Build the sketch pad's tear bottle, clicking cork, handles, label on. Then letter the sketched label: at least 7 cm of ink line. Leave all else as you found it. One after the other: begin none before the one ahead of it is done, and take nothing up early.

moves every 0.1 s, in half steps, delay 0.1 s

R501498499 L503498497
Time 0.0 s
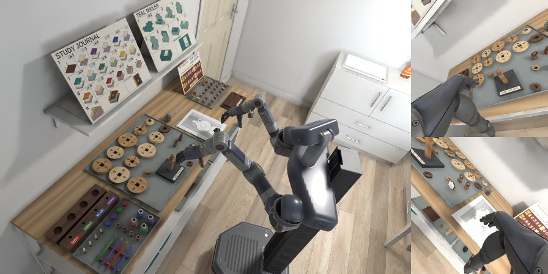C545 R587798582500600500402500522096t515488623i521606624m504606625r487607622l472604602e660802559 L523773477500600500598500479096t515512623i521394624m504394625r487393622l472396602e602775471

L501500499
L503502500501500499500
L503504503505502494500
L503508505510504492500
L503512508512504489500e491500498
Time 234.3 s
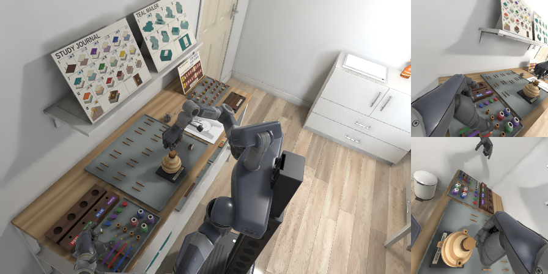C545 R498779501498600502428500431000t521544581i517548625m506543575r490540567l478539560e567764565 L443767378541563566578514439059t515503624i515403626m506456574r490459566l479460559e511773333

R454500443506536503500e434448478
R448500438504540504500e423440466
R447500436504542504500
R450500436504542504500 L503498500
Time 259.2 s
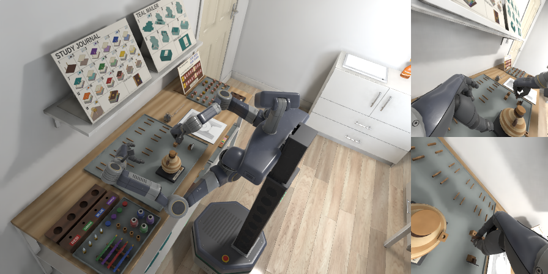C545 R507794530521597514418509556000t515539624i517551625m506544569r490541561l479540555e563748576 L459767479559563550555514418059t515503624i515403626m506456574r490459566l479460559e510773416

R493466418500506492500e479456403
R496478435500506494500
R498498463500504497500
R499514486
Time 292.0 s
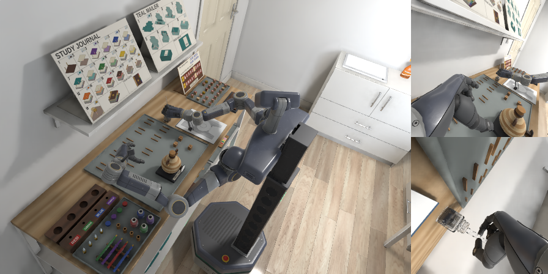C545 R485803611455514588411505454000t518535606i520555607m507544564r490543557l478541552e600774610 L459767479559563550555514418059t515503624i515403626m506456574r490459566l479460559e510773416

Re517576475
Re514572469
Re511568464
Re508566459
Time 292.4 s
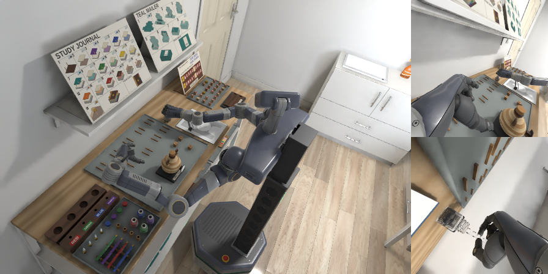C545 R485803611455514588412505454000t518535606i520555607m507544564r490543557l478541552e604791605 L459767479559563550555514418059t515503624i515403626m506456574r490459566l479460559e510773416

Re505562456
Re502556453
R503496500e499546456
R500482503e493518478
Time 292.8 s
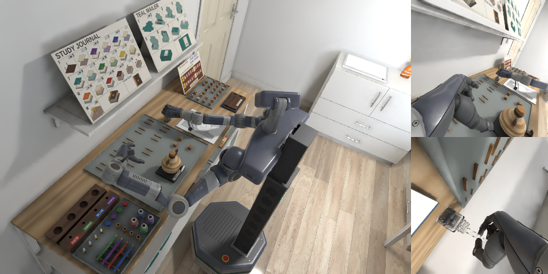C545 R484803611455514588412505454000t518535606i520555607m507544564r490543557l478541552e605804596 L459767479559563550555514418059t515503624i515403626m506456574r490459566l479460559e510773416

R497462503
R495448503
R495444506
R497444506
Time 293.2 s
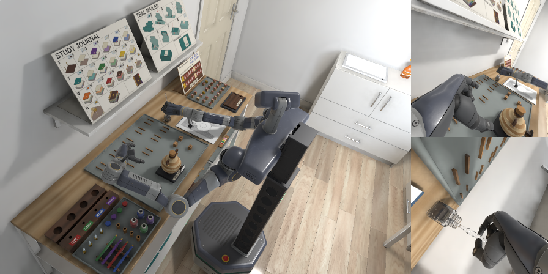C545 R484797612455514588412505454000t518535606i520555607m507544564r490543557l478541552e603804595 L459767479559563550555514418059t515503624i515403626m506456574r490459566l479460559e510773416

R507452504498498496500
R531472501496496486500
R555492498495494479500
R566506498491492474500
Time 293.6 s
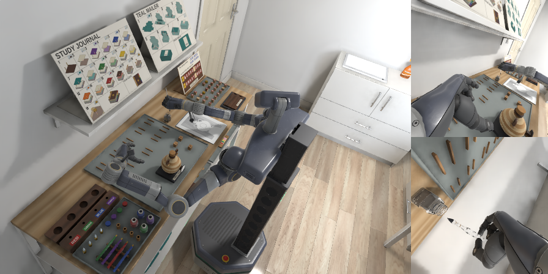C545 R485787612454517587413509452000t518535606i520555607m507544564r490543557l478541552e602797600 L459767479559563550555514418059t515503624i515403626m506456574r490459566l479460559e510773416

R569514498491490471500
R568522496491490468500
R565530496490490467500
R563534495490490467500
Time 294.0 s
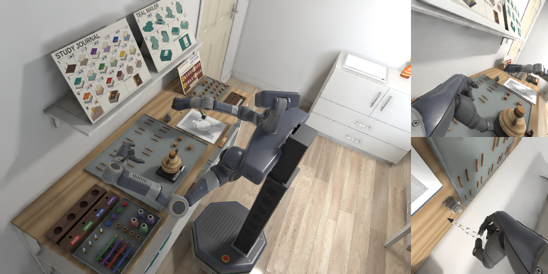C545 R500791611453532582420524445000t518535606i520555607m507544564r490543557l478541552e612793607 L460767479559563550555514418059t515503624i515403626m506456574r490459566l479460559e510773416

R565536494490490467500e532476521
R568538493488490465500
R566540495488490465500
R561540495490492469500
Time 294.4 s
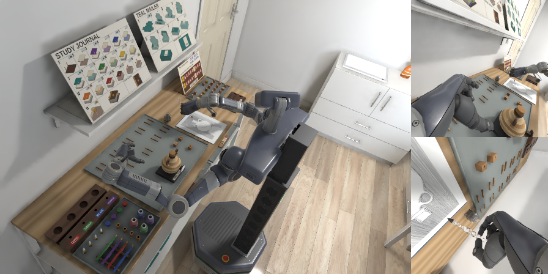C545 R514800609457549576433538437000t518535606i520555607m507544564r490543557l478541552e619789611 L459767479559563550555514418059t515503624i515403626m506456574r490459566l479460559e510773416

R551536494493494475500
R534530495496496483500
R515526498497498492500
R506516500
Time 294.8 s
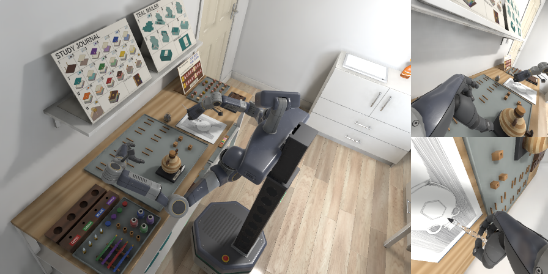C545 R524808608463561571444546431000t518535606i520555607m507544564r490543557l478541552e624788612 L459767479559563550555514418059t515503624i515403626m506456574r490459566l479460559e510773416

hold
hold
hold
R501508501
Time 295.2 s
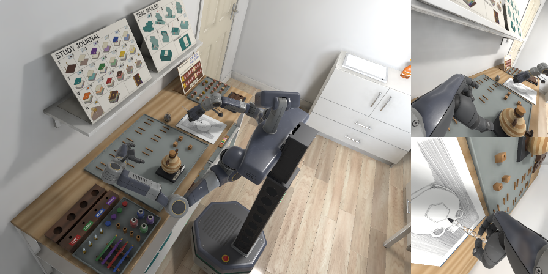C545 R525810608464562570445546431000t518535606i520555607m507544564r490543557l478541552e624789611 L459767479559563550555514418059t515503624i515403626m506456574r490459566l479460559e510773416

R500518503
R500520503
R501518501
R501514501
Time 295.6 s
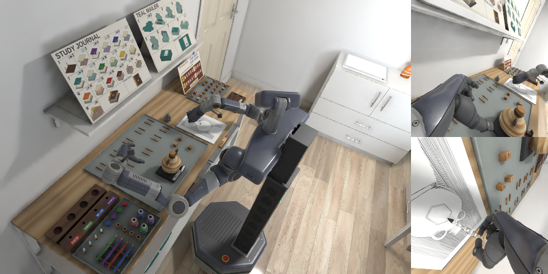C545 R524814608464562570445546431000t518535606i520555607m507544564r490543557l478541552e625791610 L459767479559563550555514418059t515503624i515403626m506456574r490459566l479460559e510773416

R501508501t502504499
R500504500
R500502500
R503502494
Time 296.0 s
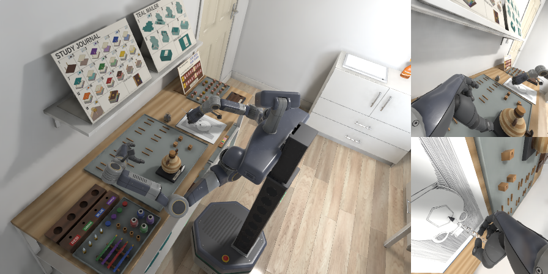C545 R524816608464562570445546431000t519535607i520555608m507544564r490543557l478541552e625792610 L459767479559563550555514418059t515503624i515403626m506456574r490459566l479460559e510773416

R507500490
R511500488
R514500491
R517500493
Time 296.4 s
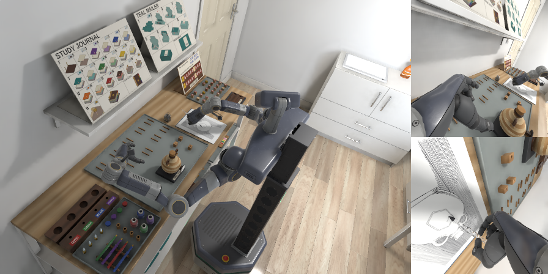C545 R525816606464562570445546431000t519535607i520555608m507544564r490543557l478541552e626793610 L459767479559563550555514418059t515503624i515403626m506456574r490459566l479460559e510773416

R515500495
R513500498
R513498501
R511498502
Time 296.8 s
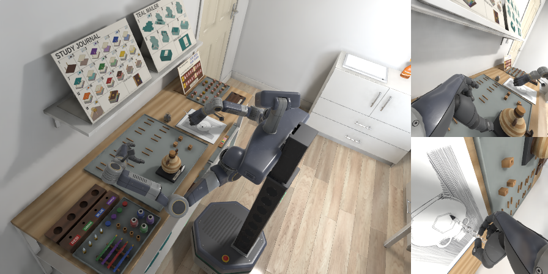C545 R528816605464562570445546431000t519535607i520555608m507544564r490543557l478541552e628794609 L459767479559563550555514418059t515503624i515403626m506456574r490459566l479460559e510773416

R511500502
hold
hold
R504492498
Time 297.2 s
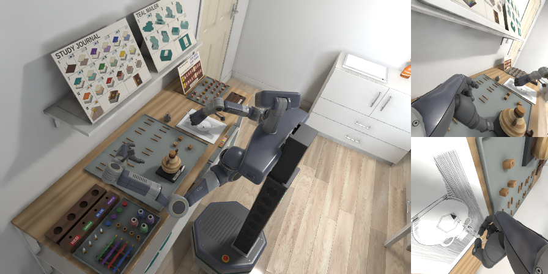C545 R529816606464562570445546431000t519535607i520555608m507544564r490543557l478541552e630794609 L459767479559563550555514418059t515503624i515403626m506456574r490459566l479460559e510773416

R506486500
R501486501
R497488503
R489496506
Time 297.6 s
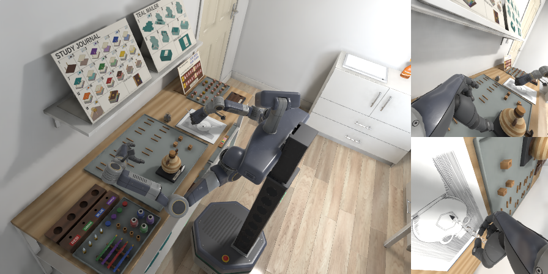C545 R529814606464562570445546431000t519535607i520555608m507544564r490543557l478541552e629793609 L459767479559563550555514418059t515503624i515403626m506456574r490459566l479460559e510773416

R481502510
R479504511
R484504509
R490504505
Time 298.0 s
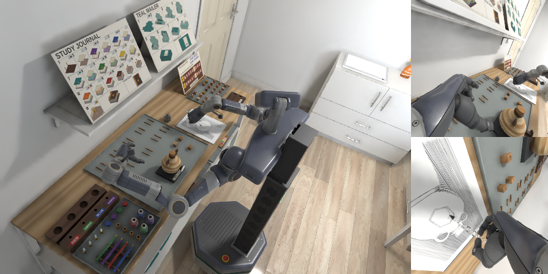C545 R525815608464562570445546431000t519535607i520555608m507544564r490543557l478541552e626792610 L459767479559563550555514418059t515503624i515403626m506456574r490459566l479460559e510773416

R497506503
R500506500
R501504501
R507502501
